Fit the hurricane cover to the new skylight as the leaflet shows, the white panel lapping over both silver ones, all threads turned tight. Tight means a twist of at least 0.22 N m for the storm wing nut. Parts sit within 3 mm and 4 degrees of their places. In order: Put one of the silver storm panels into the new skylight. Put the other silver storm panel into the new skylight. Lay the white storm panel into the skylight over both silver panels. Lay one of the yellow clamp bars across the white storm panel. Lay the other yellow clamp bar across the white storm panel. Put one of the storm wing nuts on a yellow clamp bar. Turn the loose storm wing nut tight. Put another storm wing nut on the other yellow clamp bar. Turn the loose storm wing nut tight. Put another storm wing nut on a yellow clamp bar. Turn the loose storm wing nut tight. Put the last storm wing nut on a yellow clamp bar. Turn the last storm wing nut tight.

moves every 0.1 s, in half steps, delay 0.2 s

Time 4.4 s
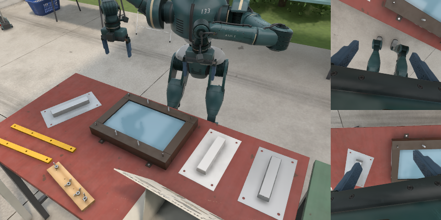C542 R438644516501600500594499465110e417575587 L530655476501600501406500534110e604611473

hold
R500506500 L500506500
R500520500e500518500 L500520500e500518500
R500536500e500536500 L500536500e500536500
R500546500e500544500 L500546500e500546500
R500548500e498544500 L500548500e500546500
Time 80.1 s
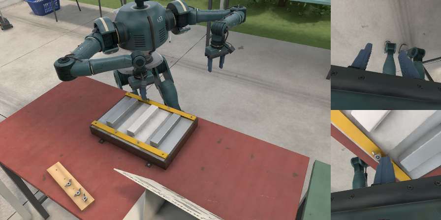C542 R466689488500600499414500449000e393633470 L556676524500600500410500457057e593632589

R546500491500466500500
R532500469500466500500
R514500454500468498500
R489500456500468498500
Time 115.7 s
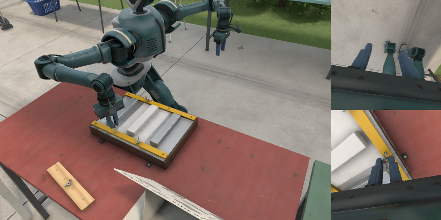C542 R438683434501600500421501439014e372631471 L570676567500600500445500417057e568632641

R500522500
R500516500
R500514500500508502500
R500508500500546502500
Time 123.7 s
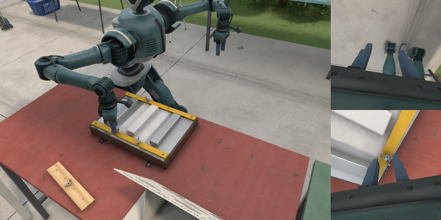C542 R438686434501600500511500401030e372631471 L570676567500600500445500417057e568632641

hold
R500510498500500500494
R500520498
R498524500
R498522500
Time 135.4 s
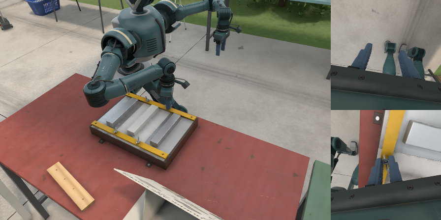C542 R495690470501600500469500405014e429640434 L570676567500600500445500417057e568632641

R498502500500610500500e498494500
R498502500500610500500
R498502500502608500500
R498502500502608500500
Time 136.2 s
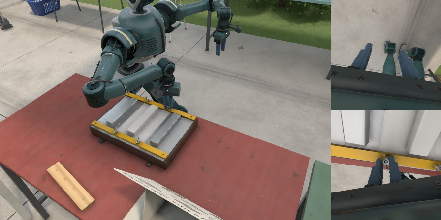C542 R495690470501600500405501530014e428640435 L570676567500600500445500417057e568632641

hold
R498500500500498502510
R498500500500498502506
R500500500
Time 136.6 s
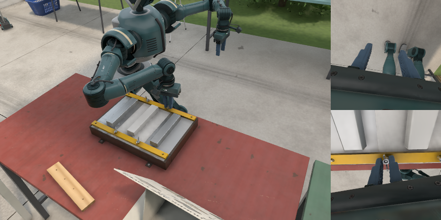C542 R495690470501600500406501535014e428640435 L570676567500600500445500417057e568632641

hold
R502498500
R502484500
R504470501
R519478493
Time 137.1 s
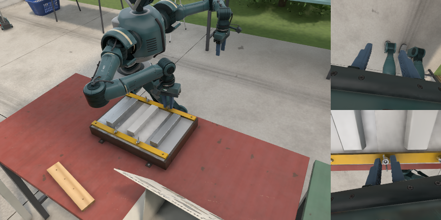C542 R495689470500600500406500534020e429640434 L570676567500600500445500417057e568632641

R535496488502500500480
R526512490
R507518495500498500500
R484512487498484500500
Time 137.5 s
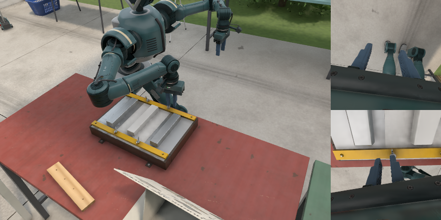C542 R500687468500600501406499534009e433640434 L570676567500600500445500417057e568632641

R467504476500472500500
R457502489500466500500
R458500509500464500500
R467500529500462500500
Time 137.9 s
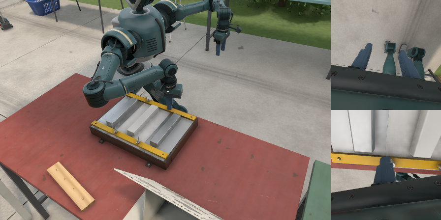C542 R494688465500600500402500518000e426640435 L570676567500600500445500417057e568632641

R485500542500462500500e503494496
R507500546500464500500
R528500537500464500500
R544500515502464500500
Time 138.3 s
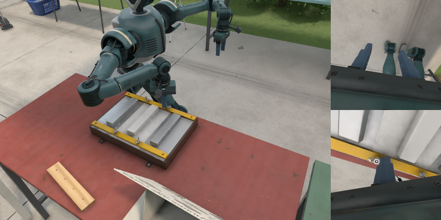C542 R490689471500600500400500493000e424639435 L570676567500600500445500417057e568632641

R547502496502464500500
R535500471500464500500
R517500456500464498500
R494500452500464498500
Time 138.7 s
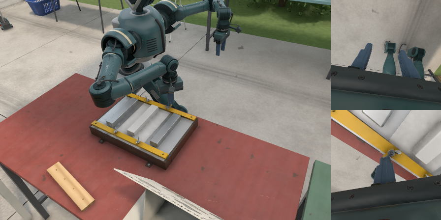C542 R498689473499600500406499466000e434640434 L570676567500600500445500417057e568632641

R472502463500464500500
R459500481498464500500
R453502500498464500500
R465500527500464500500
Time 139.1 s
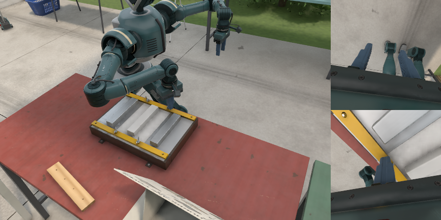C542 R496689466500600501419500441000e429640434 L570676567500600500445500417057e568632641

R481500543500464502500
R505500545500464500500
R526500537502464500500
R541500521502464500500
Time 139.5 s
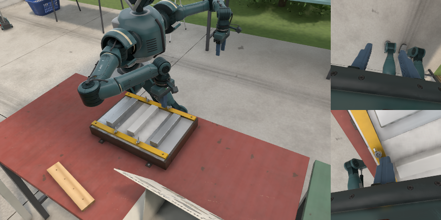C542 R491689472500600500440500420000e426640435 L569676567500600500445500417057e568632641

R547500498500464500500
R537502474500464498500
R521502457500464498500
R495500455500464500500e467490501
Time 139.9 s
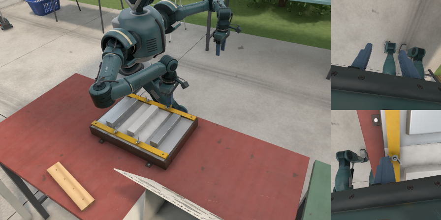C542 R499689473500600501465500406000e435641434 L570676567500600500445500417057e568632641

R477500458498464498500
R459502477498464500500
R455500503500464500500
R461498526500464500500
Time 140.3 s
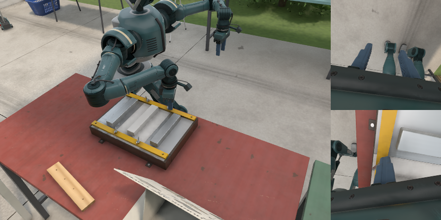C542 R495689465500600500492500400000e426639435 L570676567500600500445500417057e568632641

R479500541500464500500
R503500545500464502500
R524500540500462502500
R541500521502464500500
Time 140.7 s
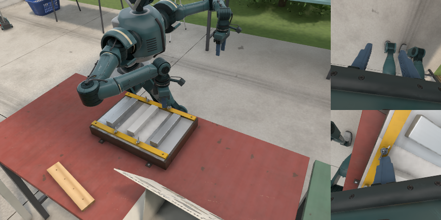C542 R490689471500600500516500401000e423639435 L569676567500600500445500417057e568632641

R547500500502464498500
R538500476500464498500
R521500459500464500500
R502500454500464500500
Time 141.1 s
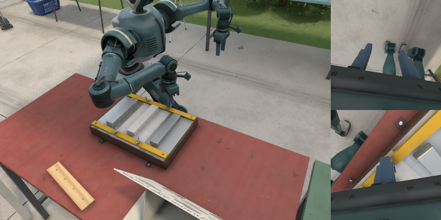C542 R498689473499600501546501411000e434641434 L570676567500600500445500417057e568632641

R478502460500464500500
R459500477498464500500
R451500492496466499500
R462500522500464500500
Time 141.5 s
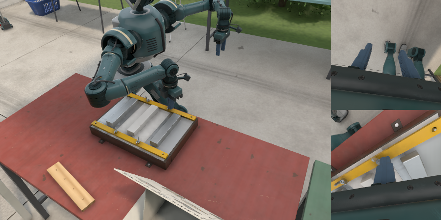C542 R495689465500600501568501427000e427640435 L570676567500600500445500417057e568632641

R475500540500464502500
R499500544500464500500e525496496
R517498541502466500500
R518490527502478500500
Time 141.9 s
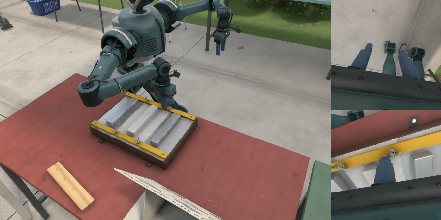C542 R490689471500600500585500448000e425639435 L569676567500600500445500417057e568632641

R511482506500492500530
R511486482
R514496466
R511498473
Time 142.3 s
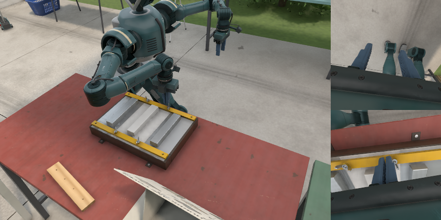C542 R493686473500600500590500457012e429639434 L569676567500600500445500417057e568632641

hold
R500498498
hold
hold
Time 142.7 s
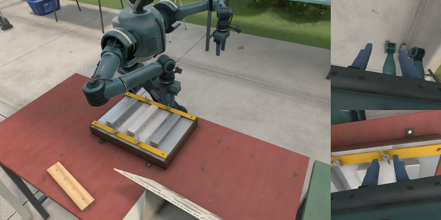C542 R495686470500600500590500456030e429639434 L570676567500600500445500417057e568632641

hold
R500510500500500500494
R500520500
R500524500
R500520500
R500512500
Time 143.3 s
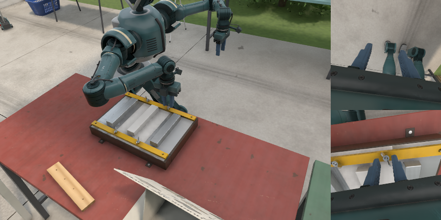C542 R495689470500600500590500456024e428640434 L570676567500600500445500417057e568632641

hold
hold
R500500500500500500476
hold
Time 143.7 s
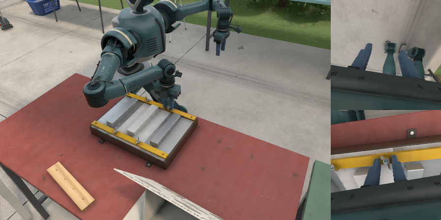C542 R495691470500600500590500456024e428640435 L570676567500600500445500417057e568632641

hold
hold
R500500500500508500500
R500500500500546500500
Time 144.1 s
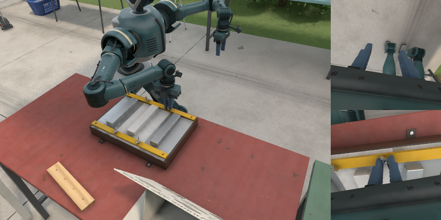C542 R495691470500600500590500456013e428640435 L570676567500600500445500417057e568632641

R500500500500586500500
R500500500500602500500
R500500500500606500500
R500500500500608500500e502496500
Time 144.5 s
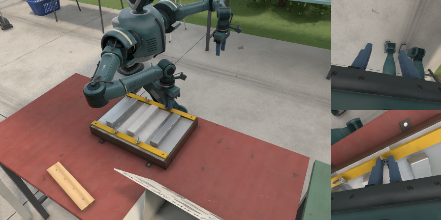C542 R495691470500600500555500417013e428641435 L570676567500600500445500417057e568632641

R500500500500608500500
R500500500500608500500
R500500500500602500500
R500500500500582500500
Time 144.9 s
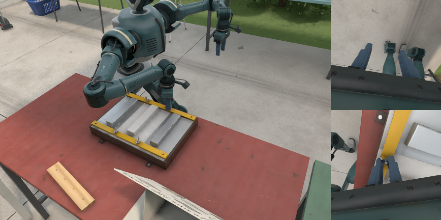C542 R495691470500600500488500401013e428641435 L570676567500600500445500417057e568632641

R500500500500560500500
R500500500500548500500
R500500500500546500500
R500500500500546500500e502496500
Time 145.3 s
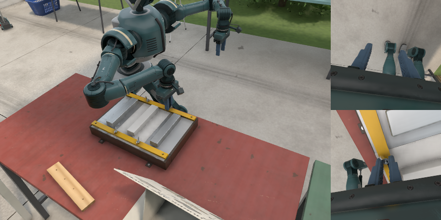C542 R495691470500600500436500423013e428641435 L570676567500600500445500417057e568632641

R500500500500546500500
R500500500500536500500
R500500500500496500500
hold
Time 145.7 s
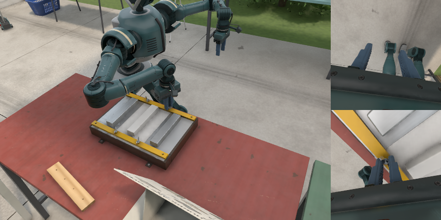C542 R495691470500600500415500447013e429641435 L570676567500600500445500417057e568632641

hold
hold
hold
R500500500500500500513
hold
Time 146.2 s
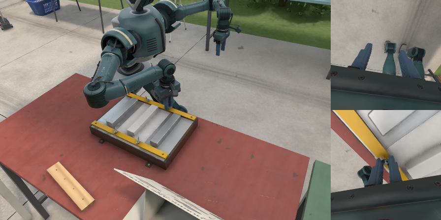C542 R495691470500600500418500443013e429641435 L570676567500600500445500417057e568632641

hold
hold
R500498500
R500482500
R502460502500500500540
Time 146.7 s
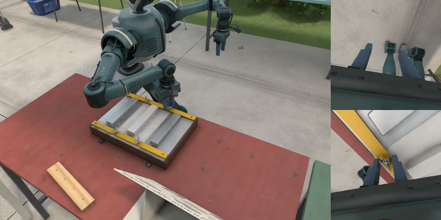C542 R495691470500600500418500443026e429641435 L570676567500600500445500417057e568632641

R517444517500500500540
R539438535500500500540
R557446550500500500540
R565460560500500500540
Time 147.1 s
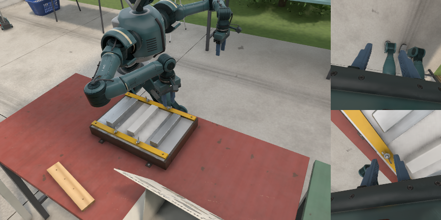C542 R497682472500600500418500443042e436638434 L569676567500600500445500417057e568632641

R568466564500500500535e611480514
R570466564e604468523
R568468564e594456530
R567468562e589462537
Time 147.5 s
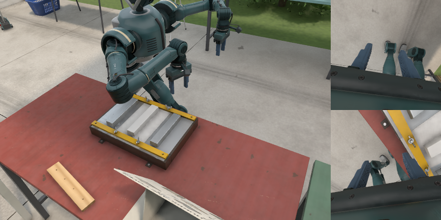C542 R512672485500600500418500443078e460634437 L570676567500600500445500417057e568632641

R556474552e573472537
R542480539
R523488522
hold
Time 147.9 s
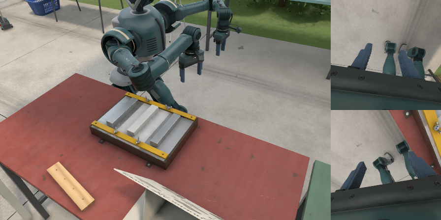C542 R525666498500600500418500443090e476627445 L570676567500600500445500417057e568632641

hold
hold
hold
hold
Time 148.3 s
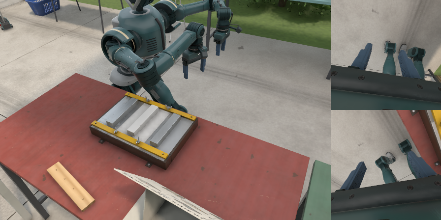C542 R527665499500600500418500443090e477627445 L570676567500600500445500417057e568632641

hold
hold
hold
hold
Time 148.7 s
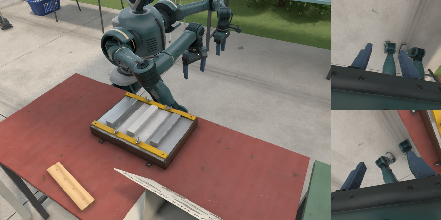C542 R527665499500600500418500443090e477627445 L570676567500600500445500417057e568632641

hold
hold
hold
hold
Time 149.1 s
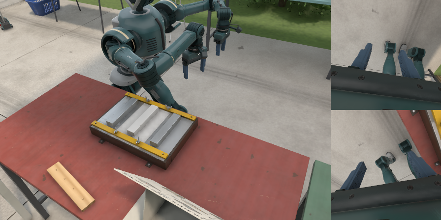C542 R527665499500600500418500443090e477627445 L570676567500600500445500417057e568632641

done
